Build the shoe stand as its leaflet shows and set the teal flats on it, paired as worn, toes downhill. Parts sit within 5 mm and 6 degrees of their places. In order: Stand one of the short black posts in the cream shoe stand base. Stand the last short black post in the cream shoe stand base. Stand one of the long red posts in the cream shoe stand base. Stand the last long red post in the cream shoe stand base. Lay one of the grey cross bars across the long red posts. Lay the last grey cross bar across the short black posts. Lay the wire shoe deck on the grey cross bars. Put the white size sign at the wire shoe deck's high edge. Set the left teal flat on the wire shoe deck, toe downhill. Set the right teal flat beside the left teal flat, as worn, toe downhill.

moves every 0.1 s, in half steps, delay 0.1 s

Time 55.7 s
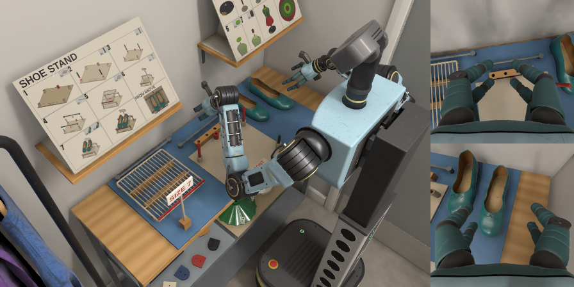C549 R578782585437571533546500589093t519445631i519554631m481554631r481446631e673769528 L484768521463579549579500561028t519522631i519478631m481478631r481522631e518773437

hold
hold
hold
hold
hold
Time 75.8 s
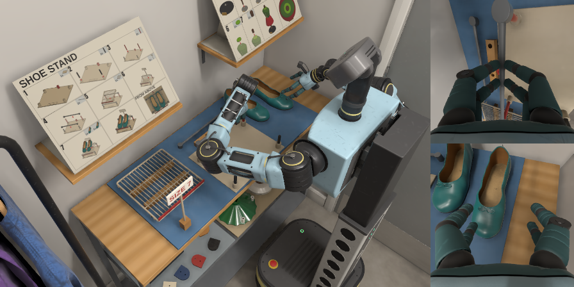C549 R578795585437571533546500589093t519445631i519554631m481554631r481446631e673782528 L510786529476594522568533435003t519509630i519490630m481490630r481510630e494748447

hold
hold
hold
L500498498
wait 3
L500500498t500488495i500520490m500519490r500480490
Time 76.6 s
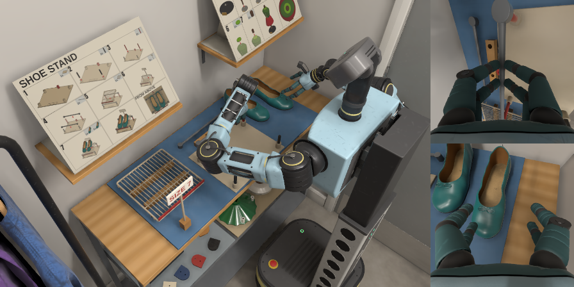C549 R578795585437571533546500589093t519445631i519554631m481554631r481446631e673782528 L510786529476594522568533435003t519509630i519490630m481490630r481510630e494749447

Lt500495498i500509496m500508496r500491496
Lt500501500i500499500m500499500r500501500
Lt500503500i500497500m500497500r500503500
Lt500505500i500496500m500496500r500505500
Lt500508500i500493500m500493500r500508500
hold
Lt500504501r500504501
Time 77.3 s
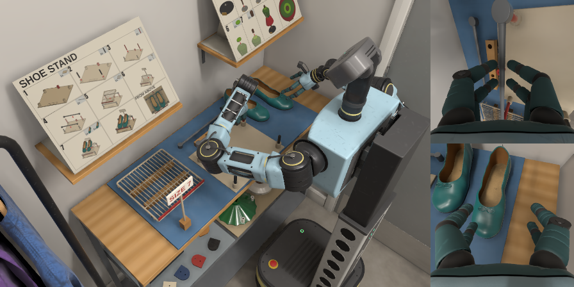C549 R578795585437571533546500589093t519445631i519554631m481554631r481446631e673782528 L510786529476594522568533435017t519517630i519483631m481484630r481516630e494749447

L501498496
L501496494
L501490494
L506474491m500500501
L508458489t500497500i500503501m500502501r500497500
L496452489t500496499i500504499m500504499r500494498
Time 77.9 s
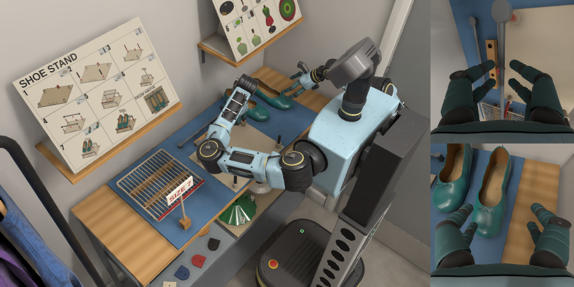C549 R578795585437571533546500589093t519445631i519554631m481554631r481446631e673782528 L510785529476594522568533435023t519519631i519480631m481481631r481519631e494748447

L477458492498500498500t500498500i500502500m500502500r500498500
L439476499495500493500i500501500m500501500
L405494509490498488500
L379518514487498483500
L369538514487498483500
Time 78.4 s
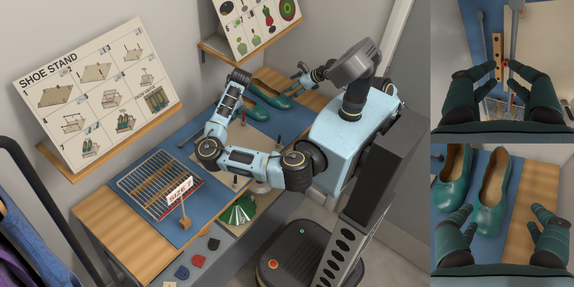C549 R578795585437571533546500589093t519445631i519554631m481554631r481446631e673782528 L503778528479596520569529434017t519517631i519483631m481483631r481516631e493745446

L374562511488498486500
L385582505492498490500
L406596501493500495500
L427602497496500497500
L452592495498500500500
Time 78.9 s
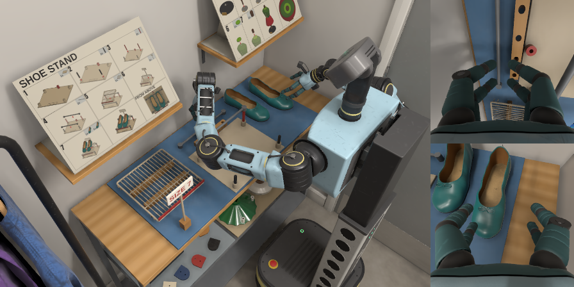C549 R578795585437571533546500589093t519445631i519554631m481554631r481446631e673782528 L478791531489599511573515433017t519517631i519483631m481483631r481517631e494746449

L472576495
L487552495e505510507
L494532497500500500500e505504505
L498514500
L500506498
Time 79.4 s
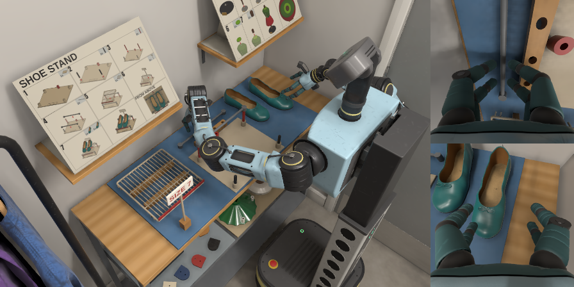C549 R578795585437571533546500589093t519445631i519554631m481554631r481446631e673782528 L471805531490599510573514433017t519517631i519483631m481483631r481517631e496750451

hold
hold
hold
L500502498
L502508500
L502518500
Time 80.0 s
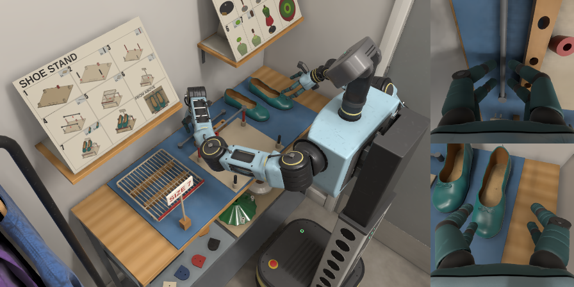C549 R578795585437571533546500589093t519445631i519554631m481554631r481446631e673782528 L471806531490599510573514433017t519517631i519483631m481483631r481517631e497750451

L500524502
L500522500
L500514500
L500506498502500502500
hold
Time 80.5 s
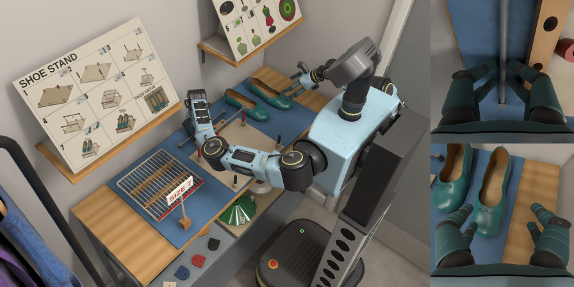C549 R578795585437571533546500589093t519445631i519554631m481554631r481446631e673782528 L471810531490599510573514433017t519517631i519483631m481483631r481517631e498752452

hold
L501502496500500500500t500495500i500505500m500505500r500495500
hold
Lt500495500i500505500m500505500r500495500
Lt500495500i500505500m500505500r500495500
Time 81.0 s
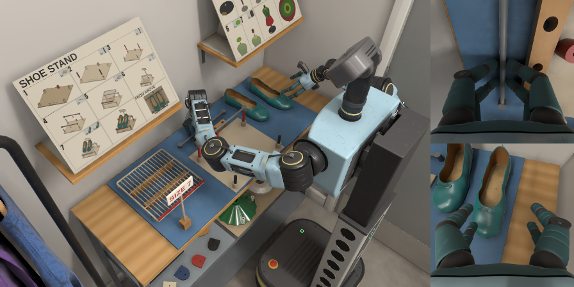C549 R578795585437571533546500589093t519445631i519554631m481554631r481446631e673782528 L471811531490599510573514433011t519513631i519486631m481486631r481514631e498752452

Lt500499500i500505500m500505500r500495500
Lt500497498i500505498m500505498r500495498
Lt500491496i500513494m500513494r500487494
Lt500486493i500520489m500520489r500479489
Lt500485493i500521489m500521489r500478488
L500496498
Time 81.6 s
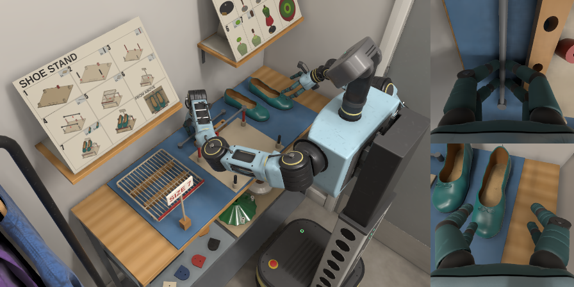C549 R578795585437571533546500589093t519445631i519554631m481554631r481446631e673782528 L471811531489599510573514433004t519511631i519490631m481490631r481511631e498752452

L500488498
L500468498
L500446498
L500440498
L501444496
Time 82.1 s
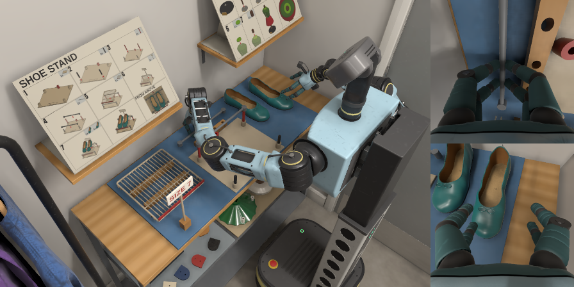C549 R578795585437571533546500589093t519445631i519554631m481554631r481446631e673782528 L471807531489599510573515433004t519510630i519490631m481490631r481510631e497750452

L501452496
L500458498
L500468498
L502480498
hold
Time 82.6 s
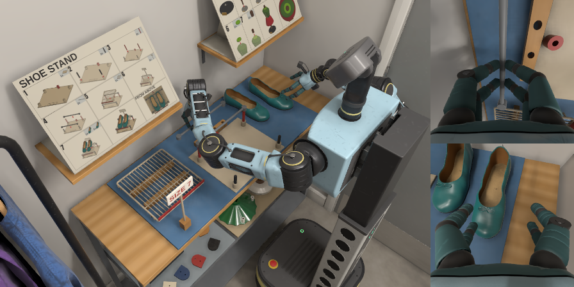C549 R578795585437571533546500589093t519445631i519554631m481554631r481446631e673782528 L471797531489599510573515433004t519510630i519490631m481490631r481510631e496747451

hold
hold
L500498498
R500492498 L500492498
R500482498e497486504 L500482498e500480502
R500468498e498470502 L501468496e500466502
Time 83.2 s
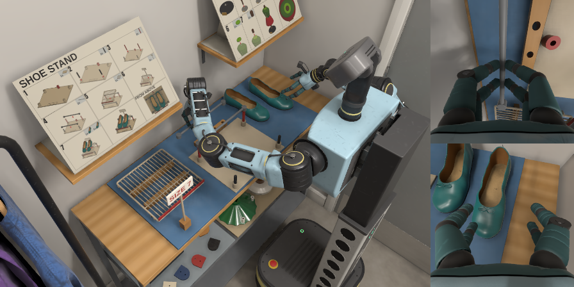C549 R578795585437571533546500589093t519445631i519554631m481554631r481446631e673782528 L471796531489599510573514433004t519510630i519490631m481490631r481510631e496746451

R500454498e500454500 L501454496e500450502
R501444496e500446502 L501442496e500444502
R501432496e499442508 L501432496e500438502
R500432498e499442508 L500432498e499440504
R500436498e499444506 L500436498e502442502
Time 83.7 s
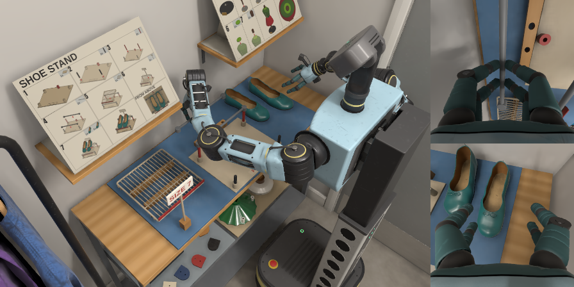C549 R578784585437571533547500589093t519445631i519554631m481554631r481446631e673773528 L471785531489599510573515433004t519510630i519490631m481490631r481510631e495737451

R502442498e499446504 L500442498e502444502
R502448498e500448502 L500446498e502448502
R501448496e500448502 L501446496e502448502
R501448496e498448502 L503448496e502448502
R501446496e498448502 L503448496e502448502
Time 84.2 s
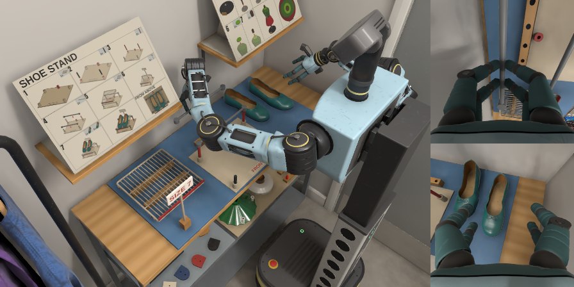C549 R578772585437571533546500589093t519445631i519554631m481554631r481446631e673762529 L471773531489599510573514433004t519510630i519490631m481490631r481510631e495725451

R500446498e498448502 L501446496e502448502
R500446498e498446502 L501446496e502446502
R500444498e498444502 L500442498e502444502
R501442496e500444502 L500442498e502442502
R501444496e500444502 L500444498e502444502
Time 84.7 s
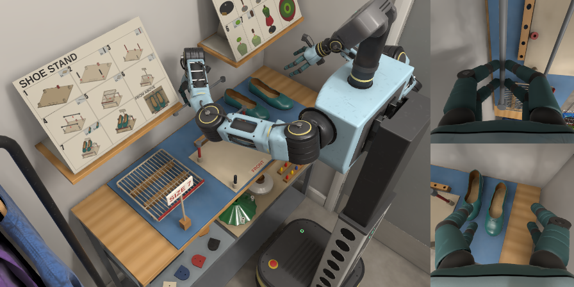C549 R578761585437571533546500589093t519445631i519554631m481554631r481446631e673750529 L471762531489599510573514433004t519510630i519490631m481490631r481510631e495714451

R501444496e499446504 L501444496e502444502
R500446498e498448502 L501446496e502448502
R502450498e498448500 L501450496e502448502
R502460498e499450496 L503460496e504452503
R501472496e501464496 L503472496e504466503
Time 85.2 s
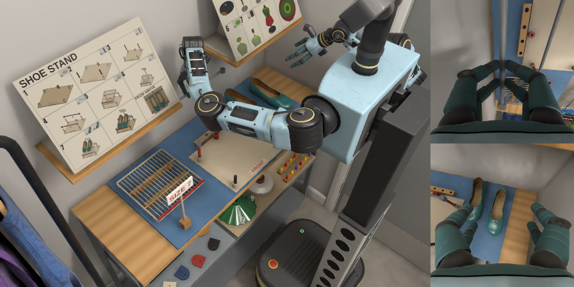C549 R578750585437571533546500589093t519445631i519554631m481554631r481446631e673739529 L471751531489599510573514433004t519510630i519490631m481490631r481510631e495702451

R501486496
hold
L500496498
hold
hold
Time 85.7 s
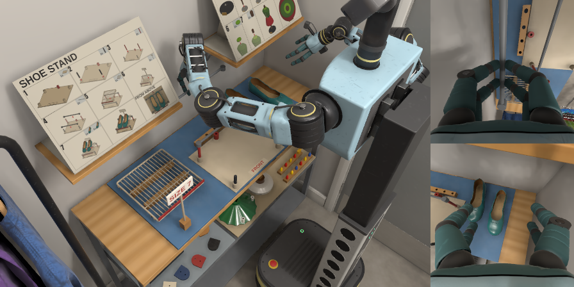C549 R578748585437571533546500589093t519445631i519554631m481554631r481446631e673734528 L471749531489599510573514433004t519510630i519490631m481490631r481510631e495698451

hold
L503498492t500487495i500521489m500521489
L508502487
L526510472
L543522457
L564534439
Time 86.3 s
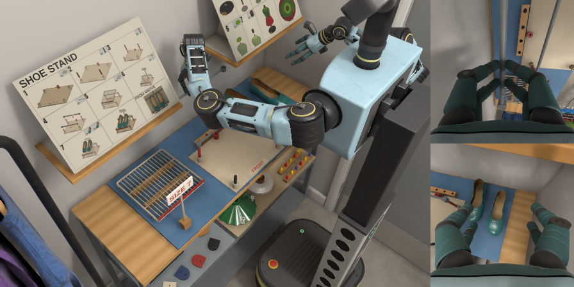C549 R578748585437571533546500589093t519445631i519554631m481554631r481446631e673734528 L473749530489599510573515433004t519510631i519490631m481490631r481510631e495699449

L577544425
L589550417
L594554412e490534421
L594556412e494528424
L594558410
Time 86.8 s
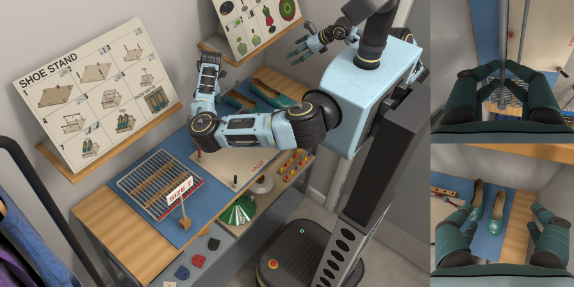C549 R578748585437571533546500589093t519445631i519554631m481554631r481446631e673734528 L488758516488599510573515433004t519510631i519490631m481490631r481510631e491707433

L592560409
L592562411498500498500
L592564411
L591564413
L589566417
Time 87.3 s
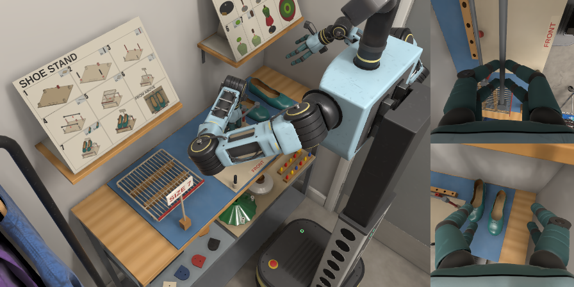C549 R578748585437571533546500589093t519445631i519554631m481554631r481446631e673735528 L507771497489599510573515433004t519510631i519490631m481490631r481510631e492713418

L584564422
L574560432e516520466
L563554445
L546542462
L531532475
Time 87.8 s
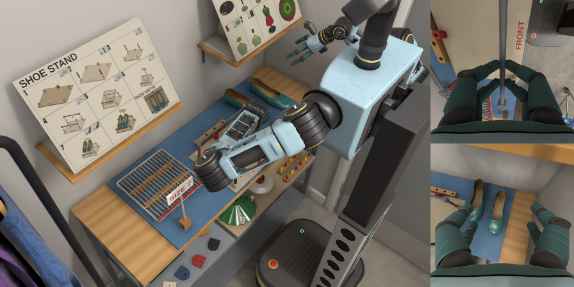C549 R578747585437571533546500589093t519445631i519554631m481554631r481446631e673734528 L524784482489599510573515433004t519510631i519490631m481490631r481510631e495719409

L517520487
L507514493
hold
hold
L500500498
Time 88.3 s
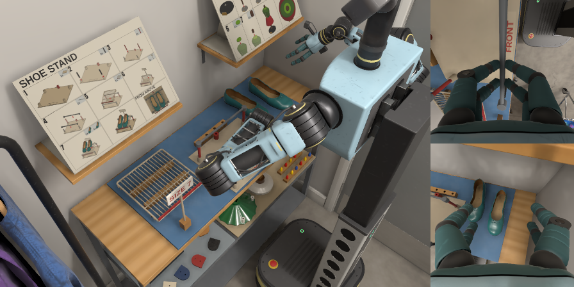C549 R578748585437571533546500589093t519445631i519554631m481554631r481446631e673734528 L527789479490599510573514433004t519510631i519490631m481490631r481510631e497721408

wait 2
L500500498502500498500
L502504498504500499500
L502506498506502499500
L503510496
L503512496
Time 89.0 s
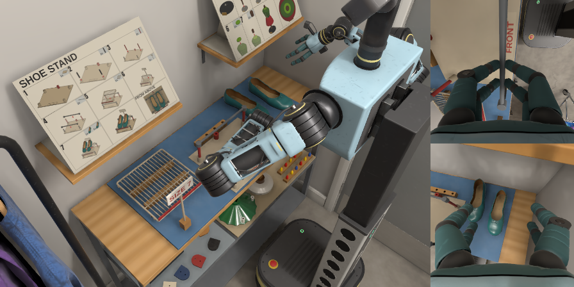C549 R578748585437571533546500589093t519445631i519554631m481554631r481446631e673734528 L527790479490599511573515433004t519510631i519490631m481490631r481510631e497721407

L500514498
L500514500
L500512498
L502512498
L502512498
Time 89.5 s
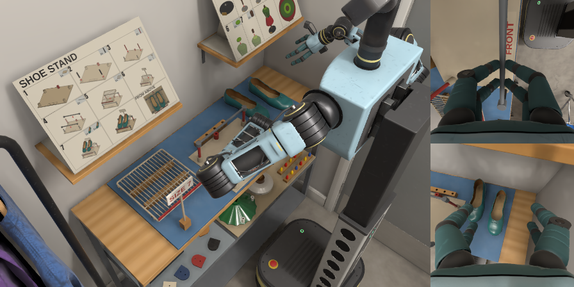C549 R578748585437571533546500589093t519445631i519554631m481554631r481446631e673734528 L527793479490599512572516433004t519510631i519490631m481490631r481510631e498721407

L500512498
L500510498
L500508498
hold
L500498498
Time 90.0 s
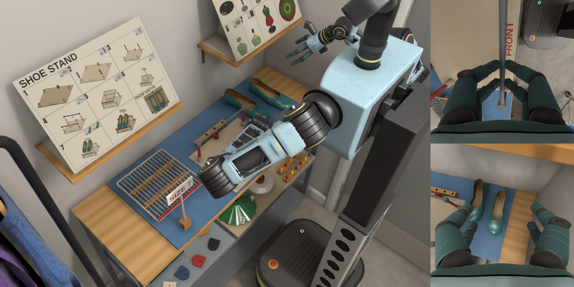C549 R578748585437571533546500589093t519445631i519554631m481554631r481446631e673734528 L528795479490599512572516433004t519510631i519490631m481490631r481510631e498722407

hold
hold
L500500498
hold
hold
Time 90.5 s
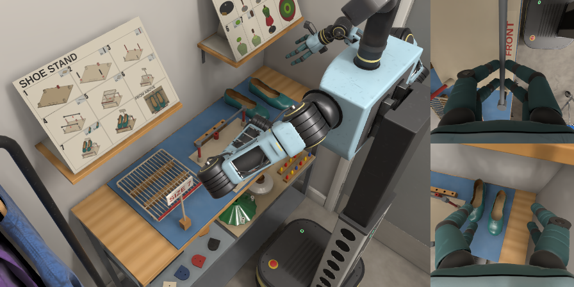C549 R578748585437571533546500589093t519445631i519554631m481554631r481446631e673734528 L527795479490599512572516433004t519510631i519490631m481490631r481510631e498722407

Lt500487494i500520489m500520489r500480490
Lt500494498i500510496m500510496r500490496
Lt500501500i500499500m500499500r500501500
Lt500503500i500498500m500498500r500502500
Lt500504500i500496500m500496500r500504500
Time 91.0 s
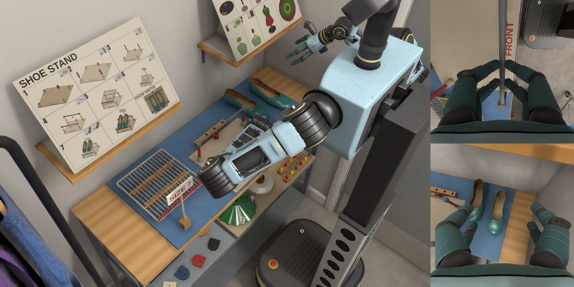C549 R578748585437571533546500589093t519445631i519554631m481554631r481446631e673734528 L528795479490599512572516433006t519511631i519489631m481489631r481511631e498722407

Lt500508500i500492500m500492500r500508500
Lr500508500
Lt500504500i500495500m500495500r500505500
hold
L503496496
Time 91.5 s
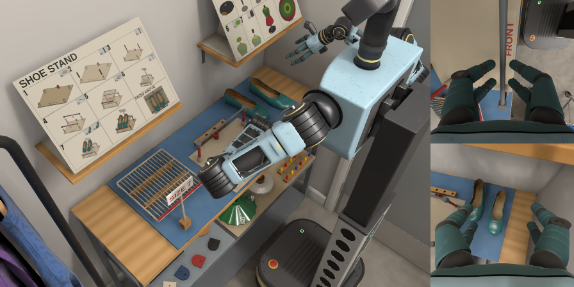C549 R578748585437571533546500589093t519445631i519554631m481554631r481446631e673734528 L527795479490599512572516433022t519519631i519481631m481481631r481519631e498722407

L503490496
L503472494
L505450493t500501500i500499500m500499500r500501500
L505436493t500502500
L503436496m500499500r500501500
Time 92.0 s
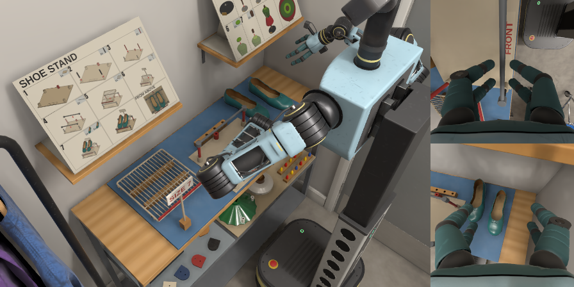C549 R578748585437571533546500589093t519445631i519554631m481554631r481446631e673734528 L528792479490599513572516433023t519520631i519480631m481480631r481520631e498721406

L500450498
L500468500
L500484498
hold
hold
